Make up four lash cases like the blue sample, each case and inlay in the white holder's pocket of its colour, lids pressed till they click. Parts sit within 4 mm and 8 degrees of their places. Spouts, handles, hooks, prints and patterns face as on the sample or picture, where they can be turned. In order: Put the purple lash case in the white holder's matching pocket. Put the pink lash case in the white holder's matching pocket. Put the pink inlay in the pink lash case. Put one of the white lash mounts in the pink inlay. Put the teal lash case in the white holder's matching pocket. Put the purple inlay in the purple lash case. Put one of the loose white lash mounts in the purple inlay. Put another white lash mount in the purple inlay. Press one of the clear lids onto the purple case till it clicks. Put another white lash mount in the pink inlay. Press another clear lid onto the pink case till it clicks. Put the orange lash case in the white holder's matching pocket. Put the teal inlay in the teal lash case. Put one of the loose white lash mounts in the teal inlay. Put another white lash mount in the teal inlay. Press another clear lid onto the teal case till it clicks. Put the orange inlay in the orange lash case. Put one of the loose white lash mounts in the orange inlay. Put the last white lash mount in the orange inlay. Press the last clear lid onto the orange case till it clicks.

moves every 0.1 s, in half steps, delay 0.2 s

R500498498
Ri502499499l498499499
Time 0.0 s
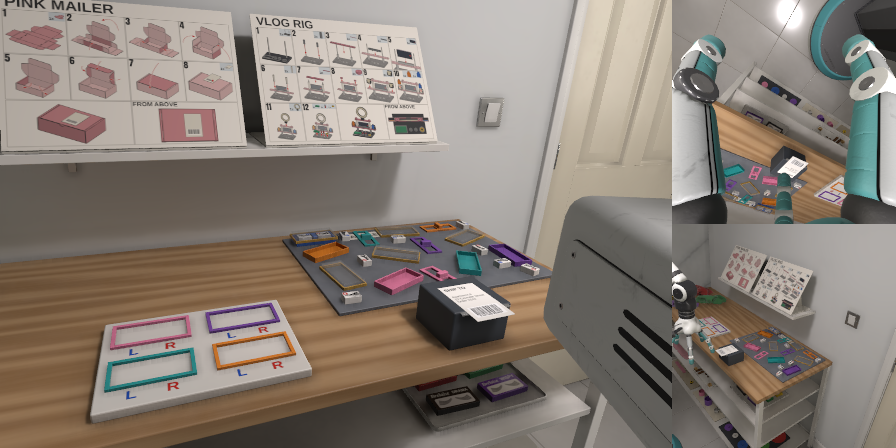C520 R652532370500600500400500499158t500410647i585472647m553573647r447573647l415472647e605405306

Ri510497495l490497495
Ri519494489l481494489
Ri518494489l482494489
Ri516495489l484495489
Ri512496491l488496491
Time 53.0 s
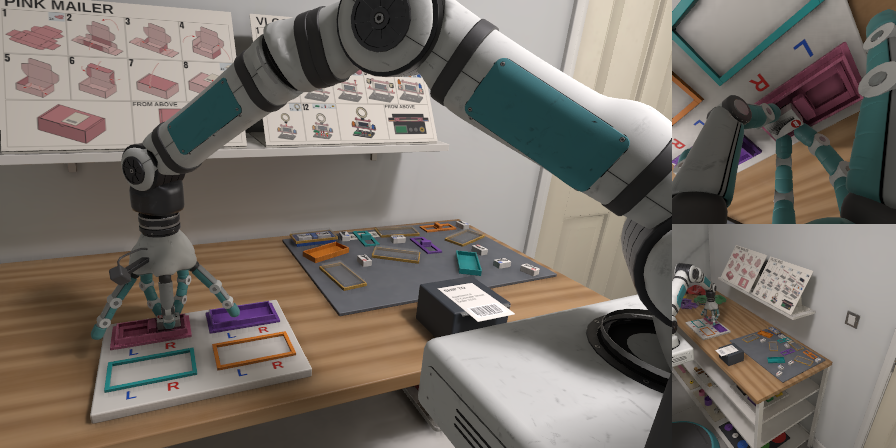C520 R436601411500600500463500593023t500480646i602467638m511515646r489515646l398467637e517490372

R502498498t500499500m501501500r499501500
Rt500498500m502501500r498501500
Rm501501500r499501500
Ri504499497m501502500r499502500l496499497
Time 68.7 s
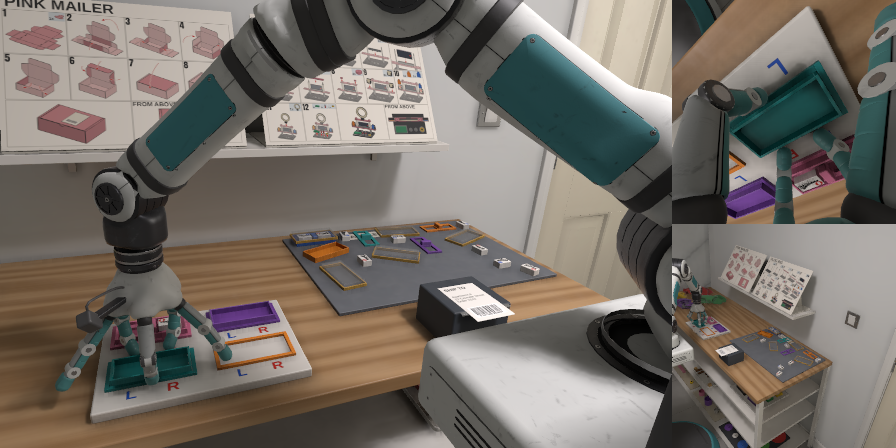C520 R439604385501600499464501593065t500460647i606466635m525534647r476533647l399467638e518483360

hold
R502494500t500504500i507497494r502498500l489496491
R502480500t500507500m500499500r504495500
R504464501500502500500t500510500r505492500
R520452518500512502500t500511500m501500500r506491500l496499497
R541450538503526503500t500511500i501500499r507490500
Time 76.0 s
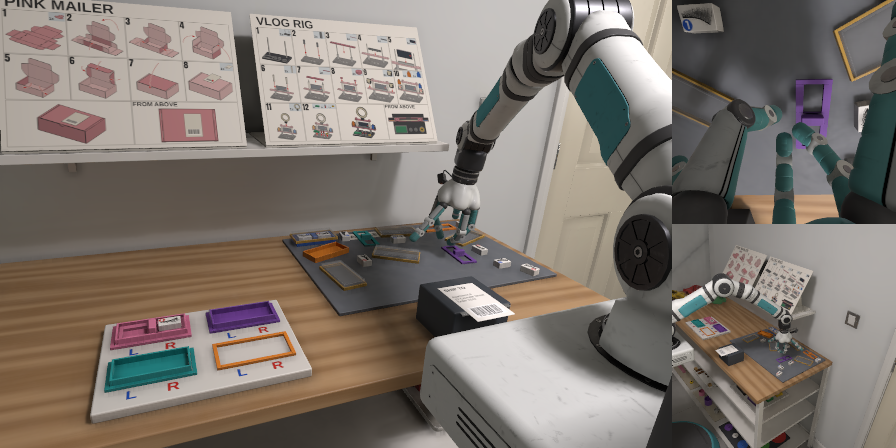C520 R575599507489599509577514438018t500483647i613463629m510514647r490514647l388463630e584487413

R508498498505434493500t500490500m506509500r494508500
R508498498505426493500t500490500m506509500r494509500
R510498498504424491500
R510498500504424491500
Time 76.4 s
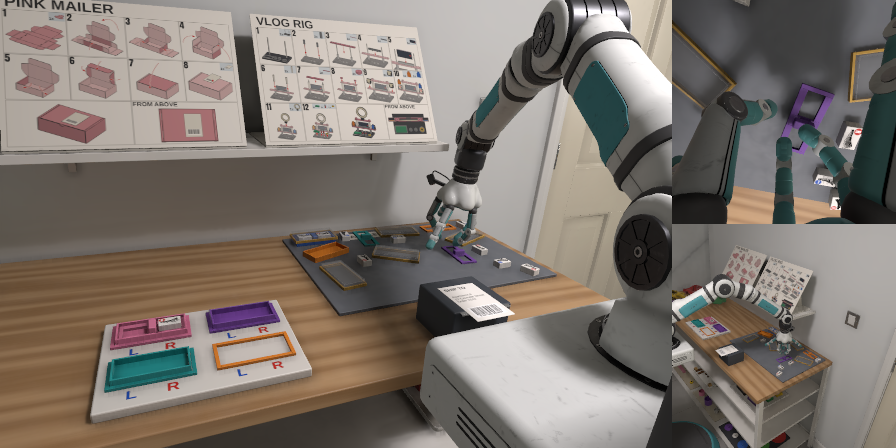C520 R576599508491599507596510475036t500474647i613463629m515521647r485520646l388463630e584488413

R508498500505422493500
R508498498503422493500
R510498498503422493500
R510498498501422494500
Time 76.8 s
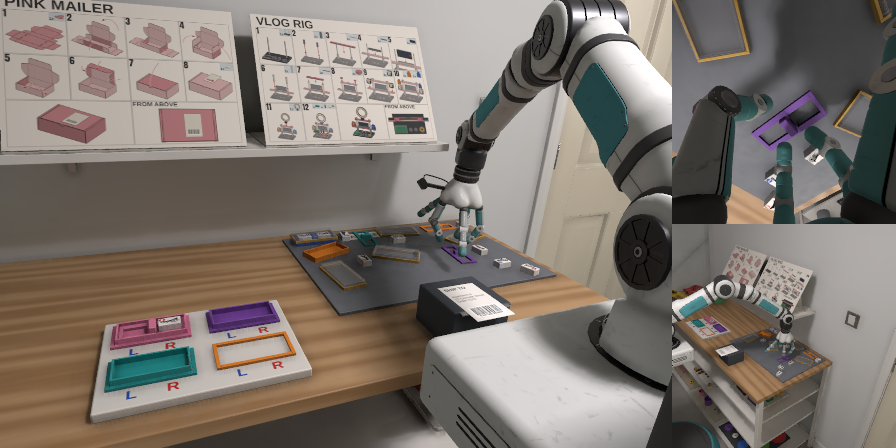C520 R578599508493600506595504532047t500469647i613463629m518526647r482526646l388463630e584489414

R508498500501424494500
R508498500501424494500
R508498498501422494500
R510498498501422496500
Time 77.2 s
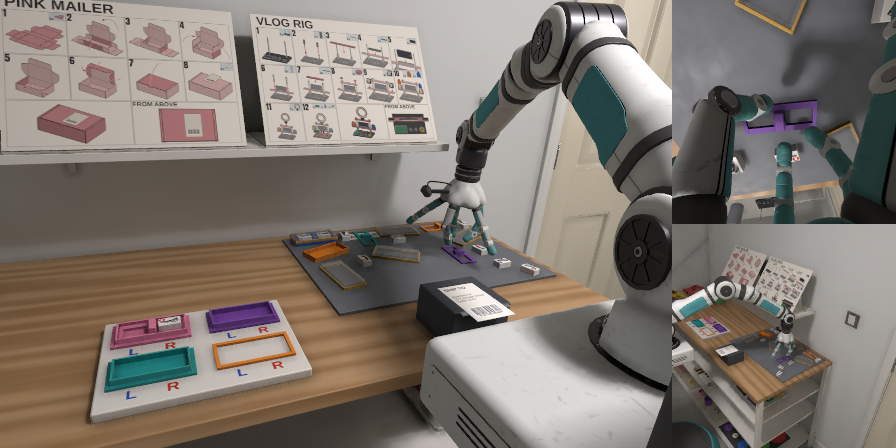C520 R580599508496600503562500578047t500469647i613463629m518526647r482526647l388463630e584490415

R508498498499422496500
R508498498499424496500
R508500498499430496500
R508504498499446496500
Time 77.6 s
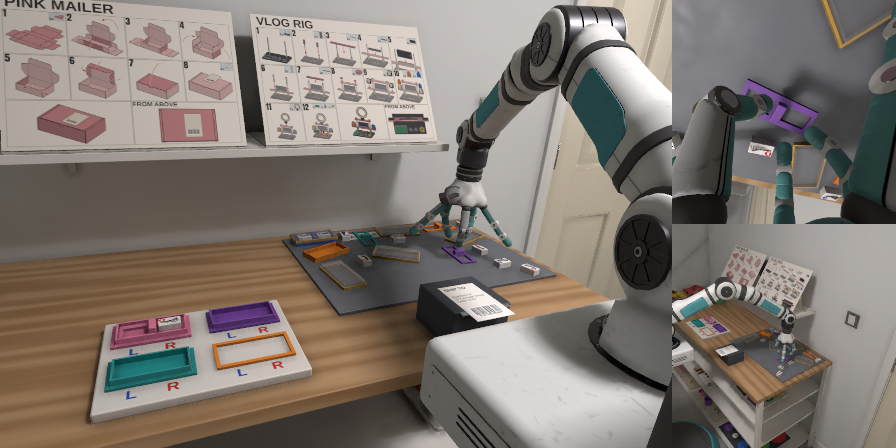C520 R582599508498600501508499600047t500469647i613463629m518526647r482526647l388463630e584491415

R506504499500462498500
R502502500500480500500
R500498498500494500500
R500498498
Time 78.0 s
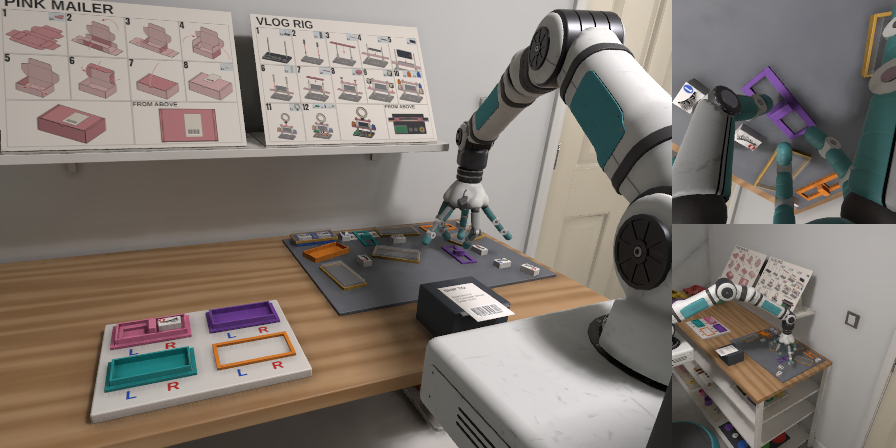C520 R583600508500600500472500596047t500469647i613463629m518526647r482526647l388463630e585492416

hold
R502502498t500503500m499498500r500498500l499500499
R503516497t500506500m497496500r502496500
R505532497m497496500
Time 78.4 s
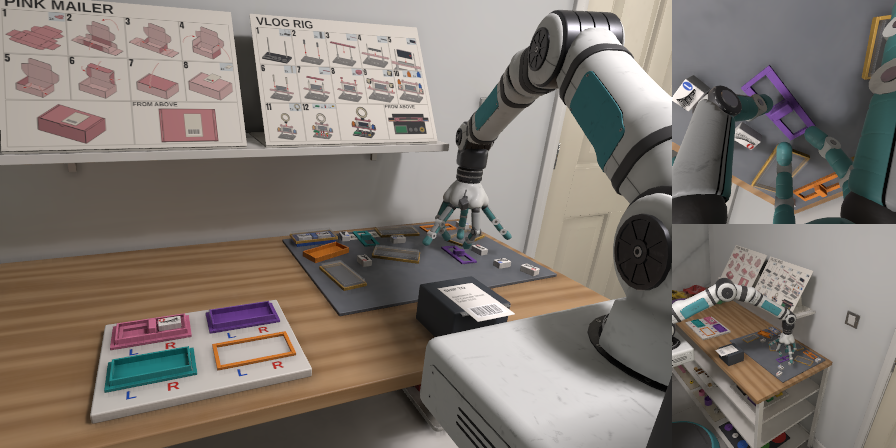C520 R583600508500600500471500596047t500469647i613463629m518526647r482526647l388463630e585492416

R503530497t500506500m497496500r503496500
R502518498t500506500m497495500r503496500
R500506498t500506500m497495500r503496500
Rt500506500m497495500r503496500
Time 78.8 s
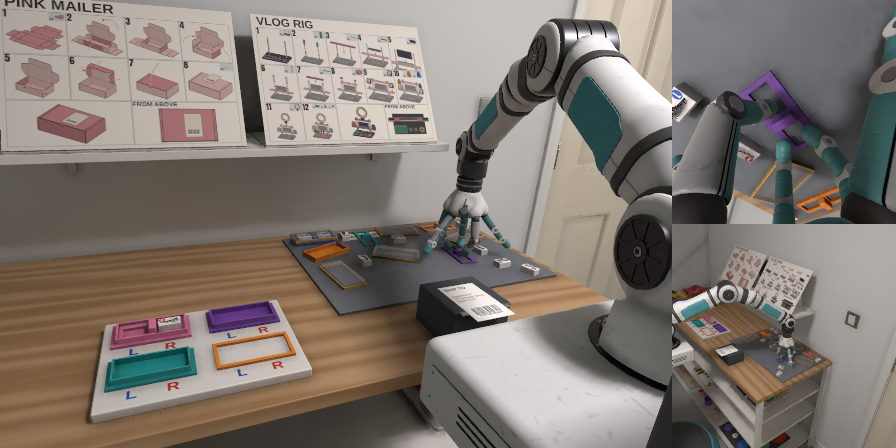C520 R584606508500600500472500596035t500476647i613463629m515521647r484522647l389464631e585495417

Rt500506500m497495500r503496500
Rt500506500m497495500r503496500
Rt500506500m496495500r503496500
Rt500506500m496495500r503496500
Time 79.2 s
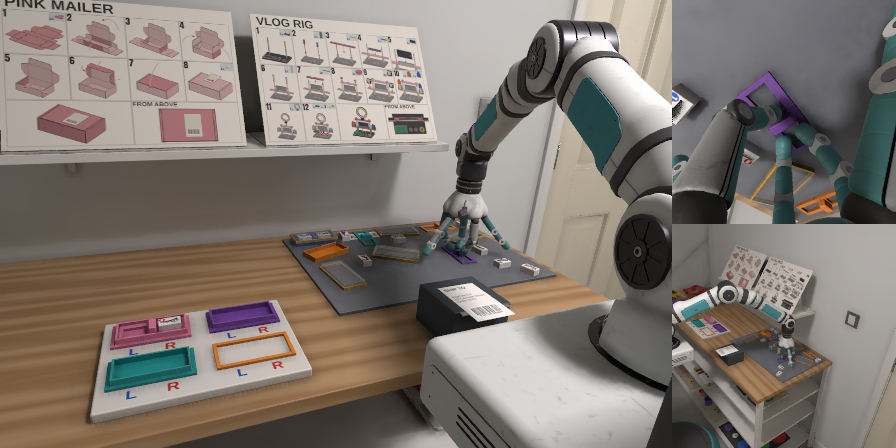C520 R584606508500600500472500596022t500483647i613463629m512516647r487517647l389464631e585495418

Rt500501499m496495500r503496500
Rt500499499m499499499r503495500
Rr504495500
Rr504495499
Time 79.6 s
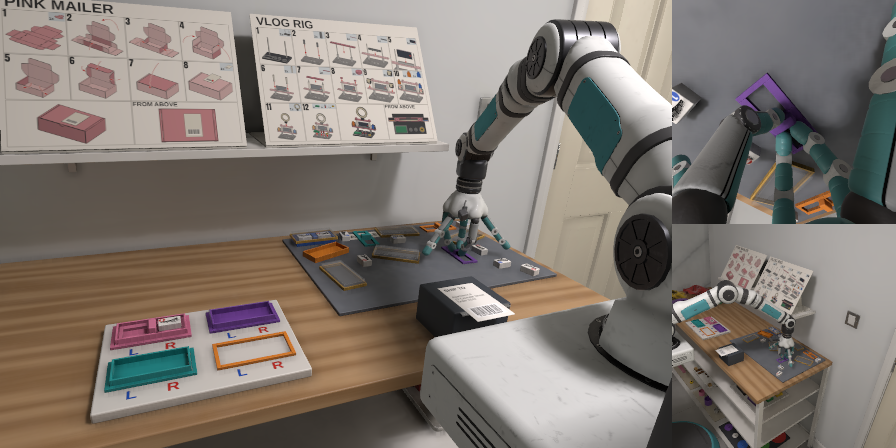C520 R584606508500600500472500596013t500486648i613463629m508511648r490513647l389464631e585495418

Rt500504498i499500501m498497499r501498498
Rt500506497i496501504m497496498r501498497l501500500
Ri495502505r501498498l502501502
R502496498t500504498l502501502
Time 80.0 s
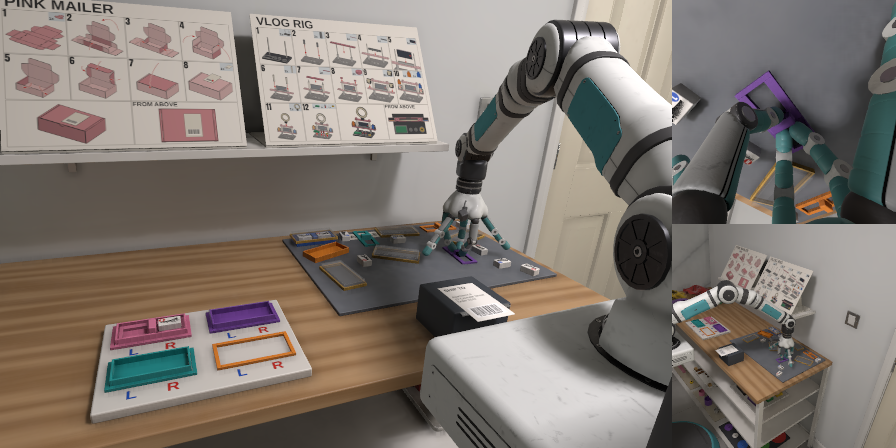C520 R584606508500600500472500596011t500485647i613463629m508511647r493510647l389464631e585495418

R502480498i497501503m499497499l501500501
R497462497500498500500
R481444486500492500500
R460440468500484500500
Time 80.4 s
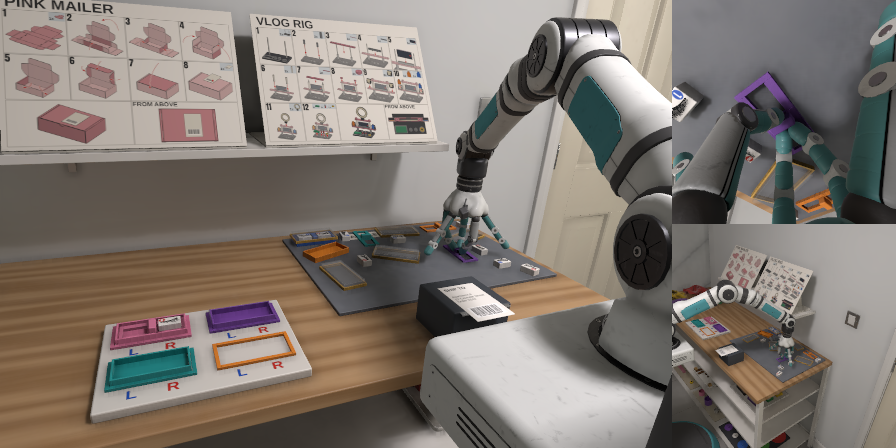C520 R584604508500600500471500596011t500486647i608465634m507511647r492511647l392465634e585494417

R431452447502474502500
R407474430502464502500
R397490422502458502500
R397496422502458502500i499500500m498496498r500496498l501501501
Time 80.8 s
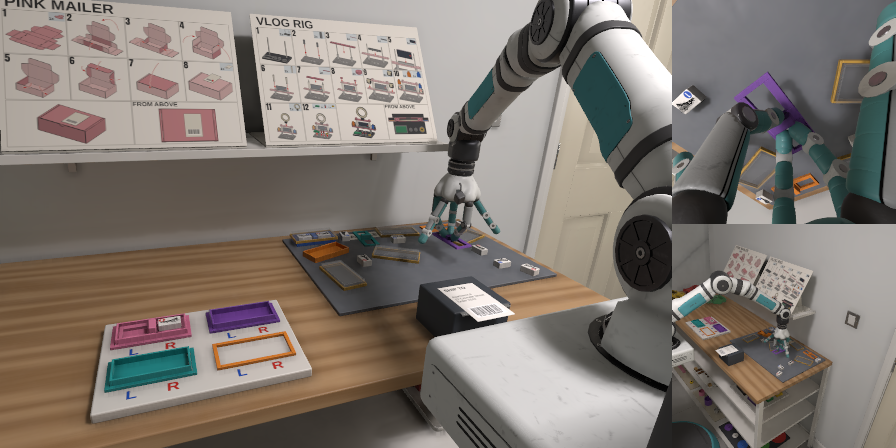C520 R573594500499600501458498591011t500486647i607465634m508511647r492511647l393465634e581484411

R397498422500458502500
R397498422500458502500i498500501
R398498424502460502500i496501503m499496498r501497499
R397498422502460502500
